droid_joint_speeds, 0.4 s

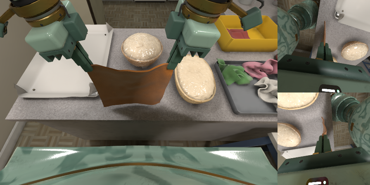R joints 104 35 -75 124 146 -115 38, 338 -86 270, -1 14 -99, -100 -4 0, 2. L joints 100 45 -70 130 148 -118 39, 330 133 271, 0 -17 -98, 100 3 0, 3. Torso joints 379. Base. Head 0 60. Camera 119 0 498, 50 0 -87, 0 -100 0

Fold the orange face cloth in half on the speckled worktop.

[-0.08, 0.01, -0.02, 0.03, -0.10, 0.03, -0.01, 1.00, -0.09, 0.01, -0.01, 0.04, -0.10, 0.03, -0.02, 1.00, 0.000, 0.000, 0.000, 0.000, 0.00, 0.00]
